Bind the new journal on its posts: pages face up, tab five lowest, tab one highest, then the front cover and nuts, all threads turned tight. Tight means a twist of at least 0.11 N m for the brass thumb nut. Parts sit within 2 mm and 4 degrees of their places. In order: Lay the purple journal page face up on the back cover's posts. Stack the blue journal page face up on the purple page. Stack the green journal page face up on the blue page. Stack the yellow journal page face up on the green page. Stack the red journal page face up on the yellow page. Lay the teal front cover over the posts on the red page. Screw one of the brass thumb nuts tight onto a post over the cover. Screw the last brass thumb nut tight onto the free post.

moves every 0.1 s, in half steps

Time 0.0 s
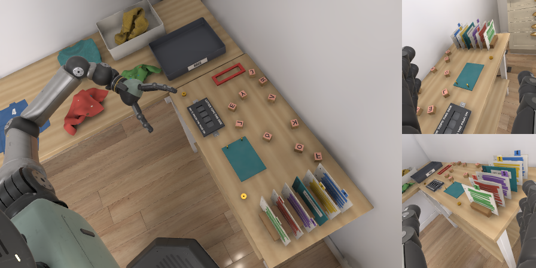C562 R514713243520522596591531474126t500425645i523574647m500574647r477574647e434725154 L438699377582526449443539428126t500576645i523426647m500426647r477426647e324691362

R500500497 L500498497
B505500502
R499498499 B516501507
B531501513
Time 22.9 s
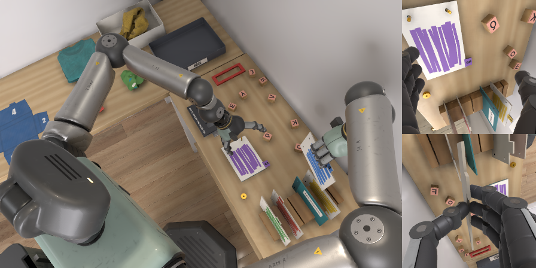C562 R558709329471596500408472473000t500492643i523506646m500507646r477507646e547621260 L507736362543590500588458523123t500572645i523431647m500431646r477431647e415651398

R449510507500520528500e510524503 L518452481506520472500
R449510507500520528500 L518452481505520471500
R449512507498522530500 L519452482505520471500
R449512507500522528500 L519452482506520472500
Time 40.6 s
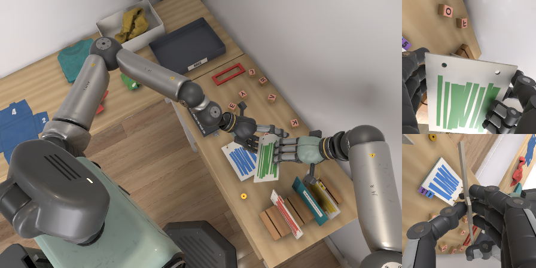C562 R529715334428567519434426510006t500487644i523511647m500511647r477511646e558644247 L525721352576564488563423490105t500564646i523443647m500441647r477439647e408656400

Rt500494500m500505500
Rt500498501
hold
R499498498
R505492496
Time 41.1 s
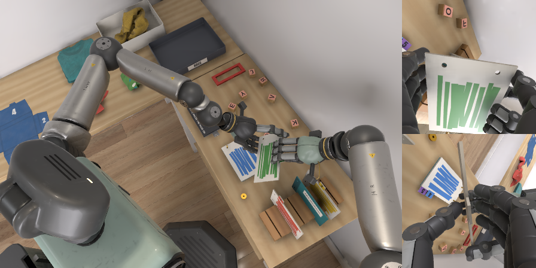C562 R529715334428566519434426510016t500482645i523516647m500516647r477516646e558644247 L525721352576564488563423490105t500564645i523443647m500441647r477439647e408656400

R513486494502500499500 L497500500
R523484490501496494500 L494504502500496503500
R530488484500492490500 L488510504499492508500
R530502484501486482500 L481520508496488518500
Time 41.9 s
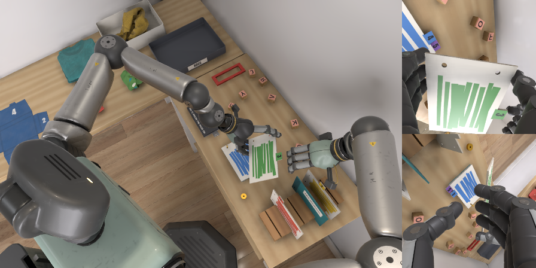C562 R542718327442581508418442495016t500483645i523516647m500516647r477516646e555633251 L518730356561579496579439506105t500564645i523444647m500441647r477439647e414652398

R528530478500480472500 L468536515495478529500e537492486
R527530479502480470500 L468538515494478531500e539496485
R527530476502478470500e498498507 L468538515494478531500
R531528475500478472500e501506504 L470536516495478529500
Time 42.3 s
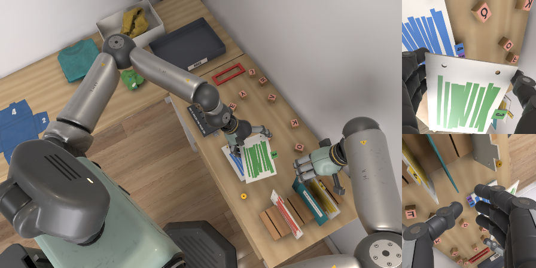C562 R549725322460592502410461480016t500483645i523516647m500516647r477516646e553631252 L511739359542591501589459522105t500564645i523444647m500441647r477439647e421651395

R533528474500480472500e503508500 L471538515496478531500
R534524476500480472500e503506495 L471538515494478531500
R535524473500478472500e502504493 L468538515494476531500
R534522476500480472500 L470538516495478529500
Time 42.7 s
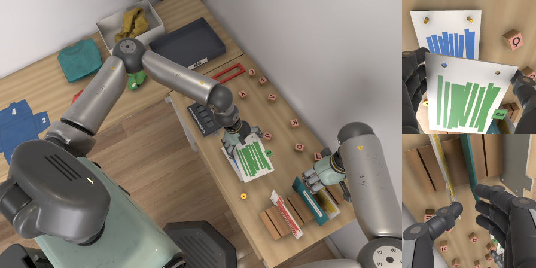C562 R558732317480598498408481465016t500483645i523516647m500516647r477516646e554632250 L505748363519598502590482539105t500564645i523444647m500441647r477439647e429652392

R531518478502482473500e504508492 L471538515495480527500
R522514483501486482500e505512491 L476538514496482524500
R511508489500492490500e505514496 L482536509496488518500
R505504493499496493500e503510500 L490526503499494508500
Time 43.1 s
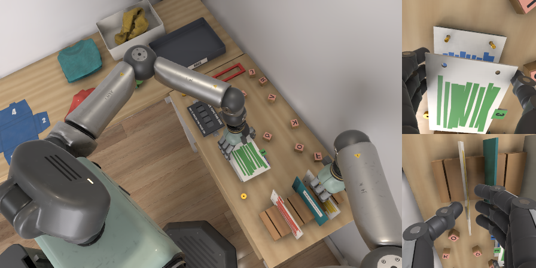C562 R564736313494600497411494455016t500483645i523516647m500516647r477516646e555633247 L500757366501600500586499551105t500564645i523444647m500441647r477439647e435657388

Re499500506 L494518502
L496508501500500500500
hold
hold
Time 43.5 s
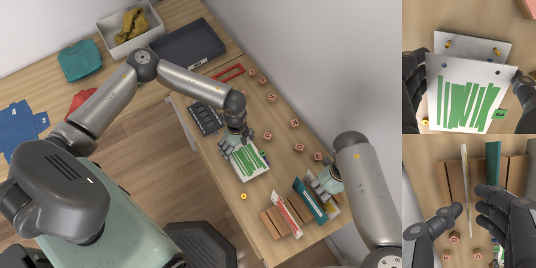C562 R564736313496600497411495455016t500483645i523516647m500516647r477516646e555633247 L499760366500600500586500552105t500564645i523444647m500441647r477439647e436658388

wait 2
R498502501 L497498502
R498508504 L492500506499500498500
R498516504 L490502513498498497500
R498522504 L487502516498498494500
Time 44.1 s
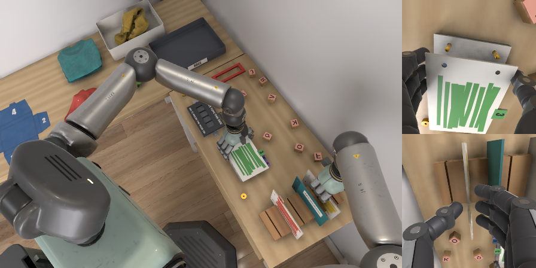C562 R564738313496600497411495455016t500483645i523516647m500516647r477516646e555635248 L498760367500600500585500552105t500564645i523444647m500441647r477439647e434659389

R497524502 L488502514
R496522501 L490506510499500498500
R496516498 L494508505499500498500
R498510497t500502500i500498500m500498500r500499500 L497508500
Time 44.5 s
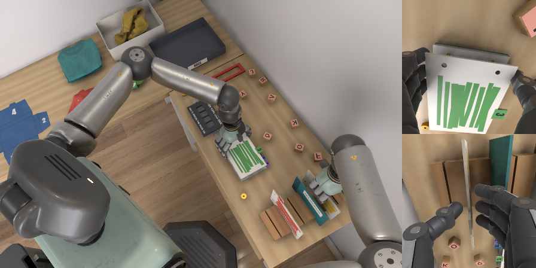C562 R564743314496600497411495455016t500483645i523516647m500516647r477516646e556637250 L497761370503600498585499553105t500564645i523444647m500441647r477439647e431659391

R498506497t500506500i500495500m500495500r500495500 L499510498
R497502500i500495500 L497512500
Rt500506500i500495500m500495500r500495500 L497516500
Rt500506500i500494500m500495500r500495500 L497516500
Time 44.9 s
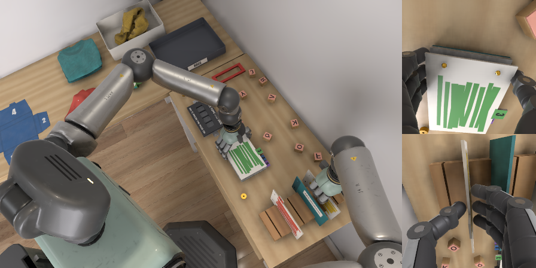C562 R564744314496600497411495455006t500488645i523511647m500511647r477511647e556638250 L497765370503600498585498553105t500564645i523444647m500441647r477439647e431661391

Rt500506500i500495500m500495500r500495500 L497512500
Rt500505500i500494500m500495500r500495500 L499508498
Rt500505498i500497499m500498499r500498499
Rt500514492i500492496m500493496r500494496
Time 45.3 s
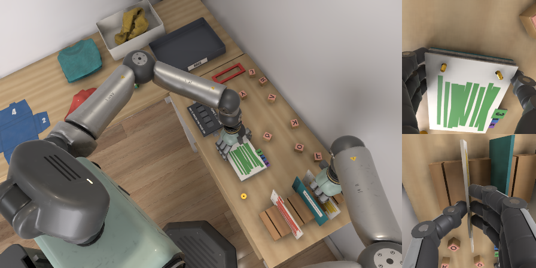C562 R564744314496600497411495455000t500490646i523508648m500508647r477508647e556638250 L497766370503600498585498552105t500564645i523443647m500441646r477439647e431662390

Rt500523486i500488493m500489494r500489494
Rt500525484i500486493m500487494r500487494
Rt500524485i500486493m500487494 L497502500t500489501i500506500m500507501r500505500
Lt500496500i500502500m500502500r500502500
R496494498 Lt500501500i500499500m500499500r500499500
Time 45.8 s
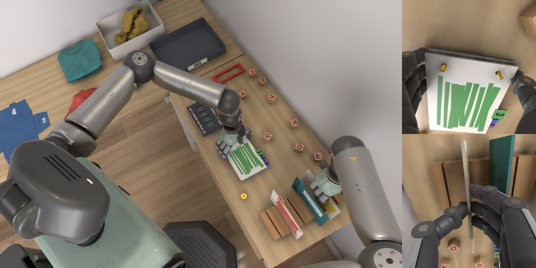C562 R564744314496600497411495455000t500493644i523507647m500507646r477508646e556638250 L497766370503600498585498552105t500564645i523443646m500441646r477439646e431663390

R495486497
R494474499 Lt500501501i500499501r500499501
R492450503 L497492500m500499500
R495428509 L497482500t500502500i500497500m500497500r500497500
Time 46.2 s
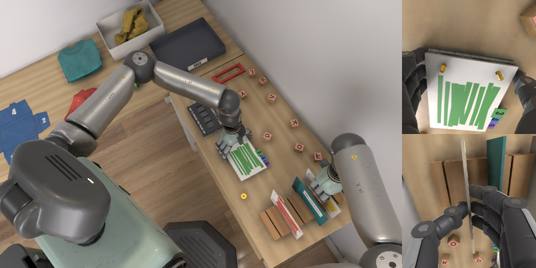C562 R563741313496600497411495455000t500493644i523507646m500507646r477508646e555635248 L497767370503600498585498552109t500566645i523441647m500439646r477437647e431662391

R492410516 L499464498500502497500t500505500i500492500m500492500r500494500
R487400523 L499448496501504494500t500506500i500490500m500492501r500493500
R485398527500500503500e477450523 L504442492503508490500t500504500m500494500r500496500
R485404527500502503500e471444528 L510446487505512483500t500501500m500498500
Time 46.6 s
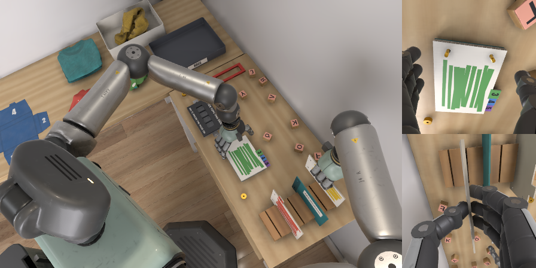C562 R562721318496600497411495455000t500493644i523507646m500508646r477508646e552625250 L497758369506600499586495551123t500571645i523433647m500431647r477430647e428657392

R480426526499506508500e472454530 L518448484504516476500r500501500
R472454522498512517500e481476530 L516450482505520473500
R466484519499518524500e494500525 L518452481506522472500
R462502517500522528500e499508521 L519452480506522472500
